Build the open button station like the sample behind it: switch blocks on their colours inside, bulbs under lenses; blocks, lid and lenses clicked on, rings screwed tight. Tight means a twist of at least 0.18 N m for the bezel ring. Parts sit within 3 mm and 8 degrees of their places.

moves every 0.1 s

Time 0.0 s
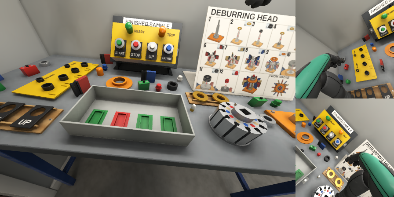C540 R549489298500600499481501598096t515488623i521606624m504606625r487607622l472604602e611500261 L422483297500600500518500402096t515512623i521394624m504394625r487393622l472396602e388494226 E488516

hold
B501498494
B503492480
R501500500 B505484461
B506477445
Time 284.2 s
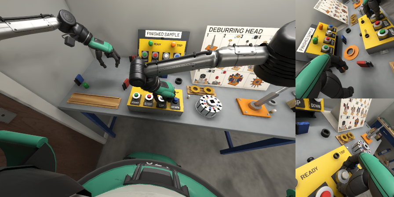C555 R517597319500600501597500526032t515523625i524570626m506570626r490542557l478541552e570525294 L449580365500600500403500478046t515484624i524423626m506423626r490460566l479461560e391519288 E509549

Rt501502499m500498499r500499504l501499503
Rt501506499i499495499m500496499
Rt501511498i499493499m500494498r500500501
Rt502518496i499490498m500491497r500500498l500500499
Rt502515496i499491498m500492497
R500498499500499500500t500504499i500497499m500497499r500500499
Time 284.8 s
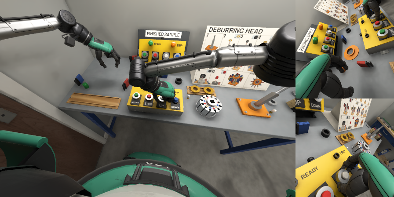C555 R517597319500600500597500526030t515524624i524569626m506570625r490541559l478540554e570525294 L449580365500600500403500478046t515484624i524423626m506423626r490460566l479461560e391519288 E509549

R500498500500497500500t500498500i500501500m500501500r500500502l500500501
R500498500500493500500t500497500i500502500m500502500r500500502
R499499500500487500500t500497500i499502500m500502500
R500499499500470500500t500497500i499503500m500502500e513488496
R500500500500453500500t500495500i500505500m500506500r500500501l501500501
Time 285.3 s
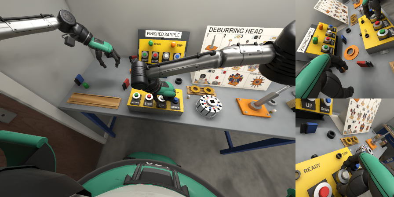C555 R517596319500600500589500545037t515521624i523573626m506573626r490541561l478540555e573523293 L449580365500600500403500478046t515484624i524423626m506423626r490460566l479461560e391519288 E509549

R501499500500442500500t500496500r500500502l500500502e534479486
R501499500500440499500m500504500r500499503
R501500499501440499500r500499503l500500502e545482476
R500500499500440500500m501499500r500499503
R500500500500440500500l500500501e544488469
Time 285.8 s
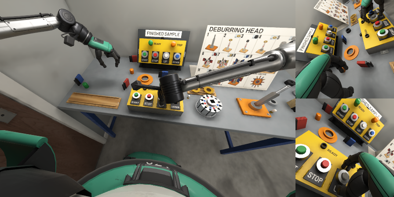C555 R517596319501600500508500600045t515517624i524577626m506578626r490540564l478540557e592514284 L449580365500600500403500478046t515484624i524423626m506423626r490460566l479461560e391519288 E509549

R501501500500441500500l500500501
R501501500500443500500e525487475
R500501500499446501500r500500501l501499502e507473484
R500500500500457501500e490463493
R500500501500469501500t499500500l500499501
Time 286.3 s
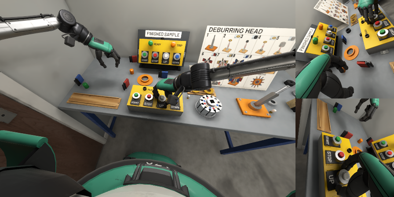C555 R517597319501600500425501566046t516517624i524577626m506579626r490540566l479539559e600504274 L449580365500600500403500478046t515484624i524423626m506423626r490460566l479461560e391519288 E509549

R500499500500477500500m500498499e488483501
R500499502500480500500
R500500501500480501500e520534500
R501500500500479500500l501500500e522544500
R501500500500472500500e521557500
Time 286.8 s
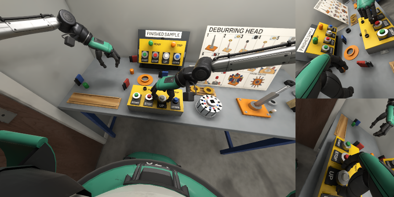C555 R516597319500600500406500534045t515517624i524577626m506576625r490540566l478539560e602509274 L449580365500600500403500478046t515484624i524423626m506423626r490460566l479461560e391519288 E509549

R500500500500462500500e510561505
R501500500500454500500
R500500497500447499500m502502501
R498501497500442499500m502504501
R497500498500439499500m502504501
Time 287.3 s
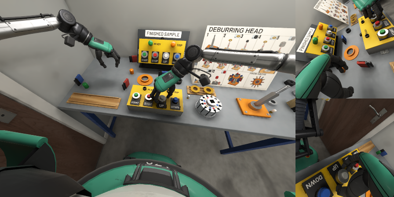C555 R517597319500600501409500458045t515517624i524577626m506576625r490540566l479539560e599530281 L449580365500600500403500478046t515484624i524423626m506423626r490460566l479461560e391519288 E509549

R498500500500439499500m501501500e452507530
R499499501500439499500
R500499500500446499500m499499500e454493521
R500499500500467498500
R500499500501487498500
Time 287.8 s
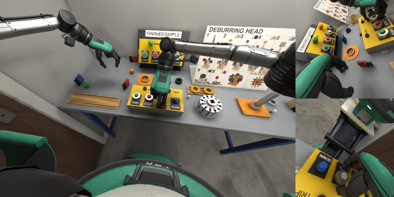C555 R517597319499600500476499403045t515517624i524577626m506577626r490540566l479539560e579531292 L449580365500600500403500478046t515484624i524423626m506423626r490460566l479461560e391519288 E509549

hold
hold
hold
hold
R500500500500501500500t500504501i500495500m500496500
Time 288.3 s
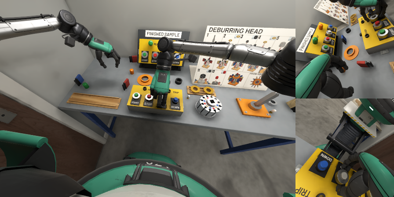C555 R517597319500600500478500402045t515517624i524577626m506577626r490540566l479539560e578531292 L449580365500600500403500478046t515484624i524423626m506423626r490460566l479461560e391519288 E509549

R500500500500502500500i500494500m500495500
R501500500500504500500t500505500i500494500m500495500
R501500500500506500500t500506500i500494500m500494500
R500500500500515500500t500506500m500495500
R500500500500526500500t500501499i500498499m500499499e522498491
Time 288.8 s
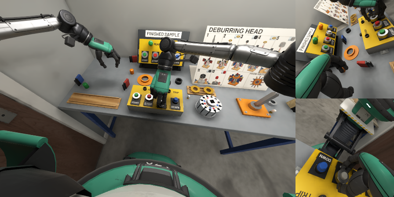C555 R517597319500600500468500405032t515522625i524570626m506570626r490540566l479539560e581531291 L449580365500600500403500478046t515484624i524423626m506423626r490460566l479461560e391519288 E509549

R500501500500540500500t501514497i499492498m500494498r500500498l500500499
R501501500500551501500t503526492i498486496m500489496r500500497l500500497e541496479
R500500500500557501500t504533488i497483495m499485494
R500500500501557501500t504534487i497482495r500500497l501500497e541489472
R500500499500556501500i497481494m499484494r500500497l501501497
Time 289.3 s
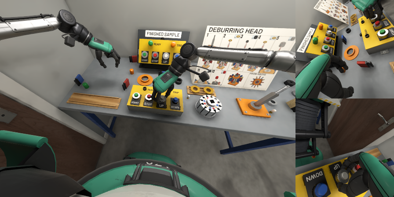C555 R517597319501600500408501460028t514525624i524569625m505568625r491540563l479539557e599528281 L449580365500600500403500478046t515484624i524423626m506423626r490460566l479461560e391519288 E509549

R499501500500554501500t504531489i497482495m500486495e525476477
R499501500500547501500t504525492i498485496m501488496r500500497l500500498e513468484
R499500500501537500500t505524493i498486497m501490497r500500497l500500498
R499501500500531500500t504520495i498489498m500492498l500500498
R499501500500530500500t504516496i498491498m500494498r499501497l500501498e494473498
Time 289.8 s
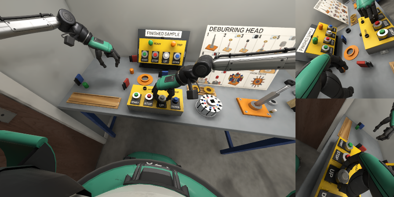C555 R517597319501600501406500533029t514524624i525568626m506568625r491540559l479540553e605514273 L449579365500600500403500478046t515484624i524423626m506423626r490460566l479461560e391519288 E509549

R500501499500530500500t504512497i498493498m500496498e497484498
R500501499500530500500t503509498i498495498m500498499l500501499
R499500500500531500500m500497499r500501499l500501499
R499500500500536500500t504516497i498491498m500493498r500502500l500501500
R499500500500545500500t506527492i498485496m500489496
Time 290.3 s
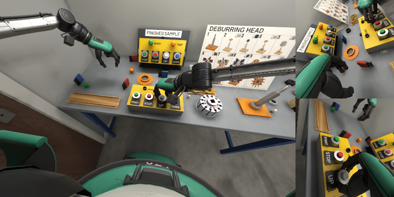C555 R517596319500600500436500577030t513523624i524569625m506569625r490541557l478541551e605513273 L449579365500600500403500478046t515484624i524423626m506423626r490460566l479461560e391519287 E509549

R500499500500554500500t508536486i498480494m500483493e481517521
R499499501501558500500t508534487r500501499
R499499501501559500500t508532489i497482495m500484494l500500499e459510532
R500499501500559500500t509529490i496484495m499486494
R501499500500559499500t513524493i496487497m499488496e452513528
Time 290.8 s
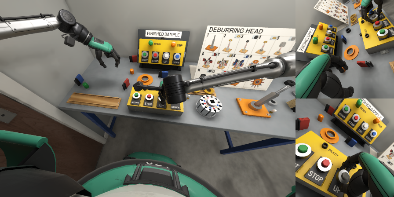C555 R517597319499600500525500597028t509525624i525567625m507569625r490543556l478542551e591521285 L449580365500600500403500478046t515484624i524423626m506423626r490460566l479461560e391519288 E509549

R500499500500559499500t513518495i497490497m499491497
R499498499499551499500t514513497i498493498m499494498e461510517
R498498500499531499500t513509499i498494498m500497499
Rt512506500i498494499m500498500
Rt510509498i498493498m500497499
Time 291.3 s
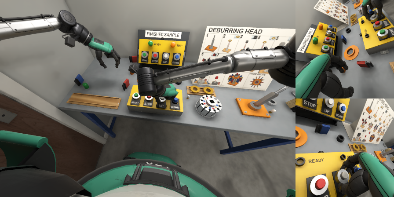C555 R517597319500600501579500562030t512524624i524569626m506569625r490543556l478542551e577525292 L449580365500600500403500478046t515484624i524423626m506423626r490460566l479461560e391519288 E509549

R499499500t509515497i498490498m500493498r500500501l501500501
R499499500500502500500t509523494i498486496m500490496
R499499500500518500500t509527492i498484496m500488496e485494504
R499499500499538500500t509528491i498484495m499487495r500500499e474496507
R498499500499536500500t510526492m499488496l500500499e476498506
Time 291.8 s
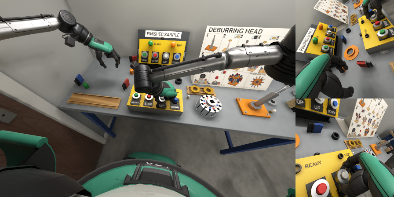C555 R517597319500600501591500542028t511525624i525568626m506568625r490543557l479542552e572523294 L449580365500600500403500478046t515484624i524423626m506423626r490460566l479461560e391519288 E509549

R498499501499520500500t513524493i497486496m500490496
Rt517520495i497487497m500491497
Rt515518495i497489497m500492497
Rt512516496i497490497m500493498
Rt504510498i498494499m500495499
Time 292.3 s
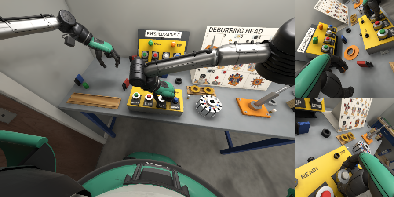C555 R517597319500600500596500526029t515524624i525569626m506569625r490543556l478542551e569524294 L449580365500600500403500478046t515484624i524423626m506423626r490460566l479461560e391519288 E509549

Rt498502500i500499500m500499500
Rt497499500i500501500m500500499
Rt498499500i500501500m500501500
Rt499498500i500502500m500501500
Rt499498500i500502500m500502500
Rt500493500i499508500m500507500r500499502l500499502
Rt501492500i499510499m501510500r500499504l500499503
Rt502494500i499507499m501507500r500497505l501497504
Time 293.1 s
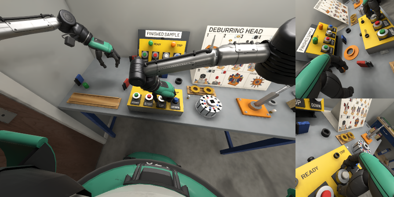C555 R517597319500600500597500526045t513517624i525577626m506577626r490542558l478541552e569524294 L449580365500600500403500478046t515484624i524423626m506423626r490460566l479461560e391519288 E509549

Ri499502500m501502500r500499506l501499505
hold
Rr500500504l500500503
R501495500
R501484500500499500500r500500502l500500502e502483498
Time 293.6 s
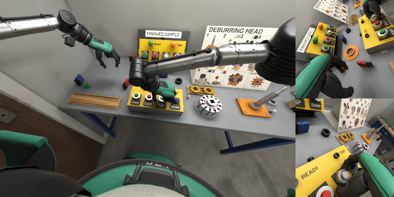C555 R517596319500600500597500526050t514514624i524579626m507579625r490540565l479539558e570524294 L449580365500600500403500478046t515484624i524423626m506423626r490460566l479461560e391519288 E509549

R504469500500497500500e505469495
R511455501501493500500e516469491
R522448504500490500500
R537450507500488499500
R548458509500487499500
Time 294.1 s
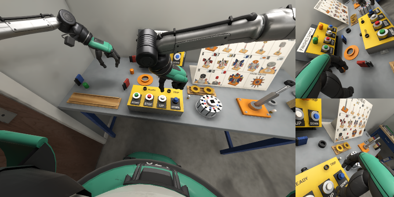C555 R525576321500600500593500538050t515514624i524579626m507579625r490541566l479540559e580510289 L449580365500600500403500478046t515484624i524423626m506423626r490460566l479461560e391519288 E509549

R556468510500485499500
R560476511500483500500
R563484511500482500500e556499453
R564489511500482499500e553503448
R565492511500481499500
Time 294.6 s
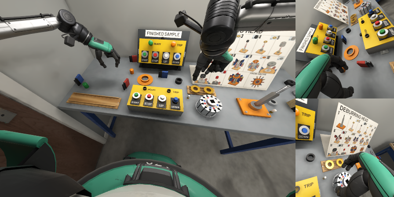C555 R554564326500600500578500562050t515514624i524579626m507579625r490541566l479540559e608507267 L449580365500600500403500478046t515484624i524423626m506423626r490460566l479461560e391519288 E509549

R565495511500480499500
R566497510501479499500
R566499509501479499500
R566499508500479499500
R566499508500479499500
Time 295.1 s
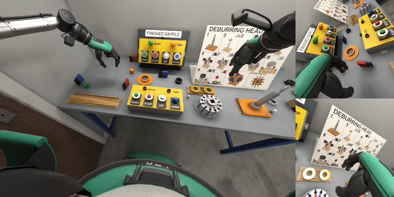C555 R587563331500600500551500586050t515514624i524579626m507579625r490541566l479540559e625518240 L449580365500600500403500478046t515484624i524423626m506423626r490460566l479461560e391519288 E509549

R566499507500479499500
R566500506501478500500
R566502505501478500500
R566505503501479499500
R566508502500480499500
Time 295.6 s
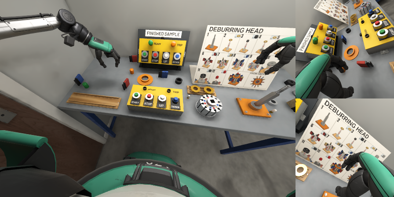C555 R620564333499600500517500599050t515514624i524579626m507579625r490541566l479540559e627525226 L449580365500600500403500478046t515484624i524423626m506423626r490460566l479461560e391519288 E509549

R565512500500480499500e501500501
R563517497500481499500e500498507
R560524494501482499500e500499511
R555532490501483499500e500501514
R549539487501483499500
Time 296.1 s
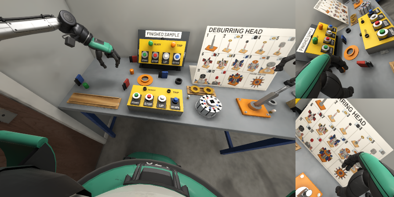C555 R651574331499600500485500599050t515514624i524579626m507579625r490541566l479540559e627526230 L449580365500600500403500478046t515484624i524423626m506423626r490460566l479461560e391519288 E509549

R540546483500485499500
R530550481500487499500
R519549482500490499500
R510543487501492499500
R504534493
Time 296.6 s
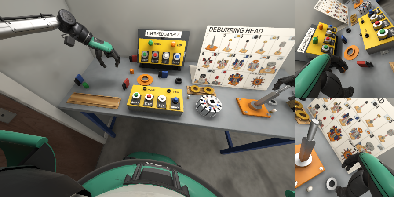C555 R664597323500600500465500594050t515514624i524579626m507579625r490541566l479540559e626531237 L449580365500600500403500478046t515484624i524423626m506423626r490460566l479461560e391519288 E509549

R500523498500498500500
R499510499500499500500
R500503499
R500499500
hold
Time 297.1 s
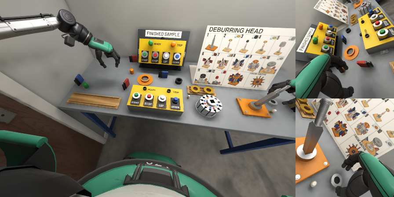C555 R665603322500600501463500593050t515514624i524579626m507579625r490541566l479540559e626533239 L449580365500600500403500478046t515484624i524423626m506423626r490460566l479461560e391519288 E509549

hold
hold
R501508497
R501517494499500501500
R501521494
R500517498
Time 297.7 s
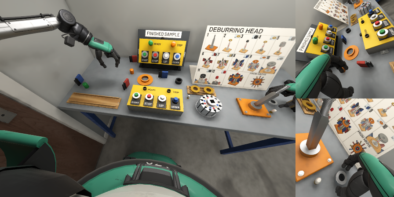C555 R665609320499600500463500593050t515514624i524579626m507579625r490541566l479540559e625535240 L449580365500600500403500478046t515484624i524423626m506423626r490460566l479461560e391519288 E509549

R500510500
R500504500
hold
hold
R500499500
Rt500506500i500494500m500495500
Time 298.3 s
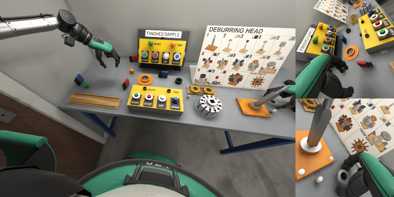C555 R665611320500600500463500593050t515514624i524579626m507579625r490541566l479540559e625536241 L449580365500600500403500478046t515484624i524423626m506423626r490460566l479461560e391519288 E509549

Rt500511500i500489500
Rt500505500i500494500m500495500
Rt500504500i500494500m500495500
Rt500499500m500495500
Rt501508499i500494499m500497499
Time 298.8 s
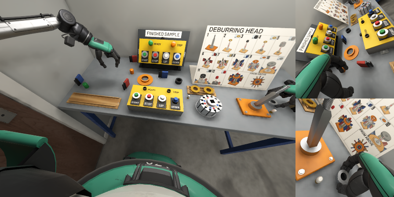C555 R665611320500600500463500593034t514521625i524570626m507571625r490541566l479540559e625536241 L449580365500600500403500478046t515484624i524423626m506423626r490460566l479461560e391519288 E509549

Rt502516497i499491498m500495498r500500497l500500498
Rt501513497i499494498m500497498l501500497
R500493500500499500500t501512497i499493498m500496499
R499482502500497500500r500500497l501501498
R494470508500491500500i499492498l500500498
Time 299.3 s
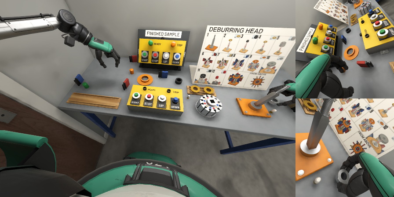C555 R665607321500600500461500592031t515524624i524569626m507570625r491541562l479540556e625535240 L449580365500600500403500478046t515484624i524423626m506423626r490460566l479461560e391519288 E509549

R485461518500482500500t501512497i499491498r500500497l500500498
R471459523500474500500t502513497m499495498r499500497l500500498e491488529
R458463523500468500500t502514497l500501498e490487528
R448470517500463499500t502516496i498490498m500494498r500501497l500501498e492488522
R442478511500459499500t502518495i498489497m500493498l500501498e492492520
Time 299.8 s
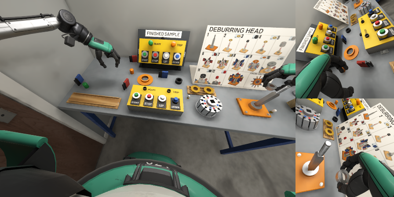C555 R647590331501600500421501561030t515524624i524569626m506570624r490541558l478541553e622530251 L449580365500600500403500478046t515484624i524423626m506423626r490460566l479461560e391519288 E509549

R439484505500456500500t502519495r500501498l500501498e491491517
R438490501500454500500t502520495i498487497m500492498r500501499
R439495498499453500500t502519495r499501499
R440497497499453500500
R441499495499454500500t502518496i499488497m500493498r500501499
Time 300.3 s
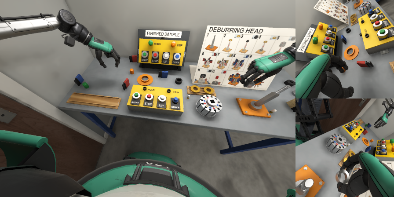C555 R617585331501600500401501487030t515524624i524569626m506569625r490542556l478542551e618527260 L449580365500600500403500478046t515484624i524423626m506423626r490460566l479461560e391519288 E509549

R442500494500454500500t501516496i499490497m500494498e488496520
R443501493500453500500t501514497i499491498m500495499e486495520
R444500492499453500500t501512498i498492498m500496499e484494521
R444500491499454500500t501511498m500497499e483495521
R443500490499454500500t501510498i499493498e482495520
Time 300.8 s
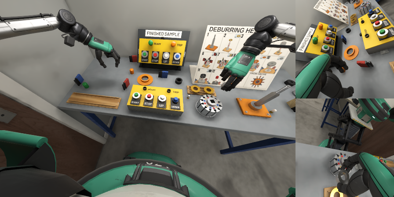C555 R589586328501600501441501419031t514523624i524569626m506570625r490543556l478542551e611524269 L449580365500600500403500478046t515484624i524423626m506423626r490460566l479461560e391519288 E509549

R441500490500454501500t501509498m500498499e479494523
R440501489499454500500i499494499
R439500488500456500500
R437499487500457500500t502513497i498492498m500496499e471494523
R438499486500460500500t502514497i499490498m500495499e468494523
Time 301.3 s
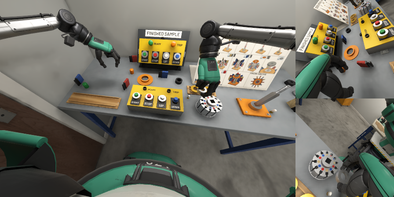C555 R558586322500600501515501401031t514524624i524569626m506570625r490543556l478542551e599522280 L449580365500600500403500478046t515484624i524423626m506423626r490460566l479461560e391519288 E509549

R438499487499464500500m500494499e462489523
R443501487499470500500t502515497e462488520
R450500488500476500500t502514497m500495498e465489516
R463503491500484500500t502511498i498492498m500497499e474497511
R478508495500491501500t502509498i498493498m500498499e482502508
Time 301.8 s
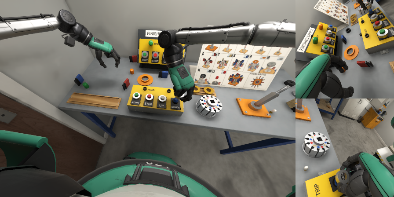C555 R534587317501600500555500417030t515523624i524569626m506569625r490543556l478542551e582518290 L449580365500600500403500478046t515484624i524423626m506423626r490460566l479461560e391519288 E509549

R491510498t501507499i499494499m500499500r499500500e492504504
R498506499t501507499i499495499r500500501l501500501e498505502
R500501500t501509499i499494499m500498500e501502500
R500500500500500500500m500498499r500500501
Rt501508498
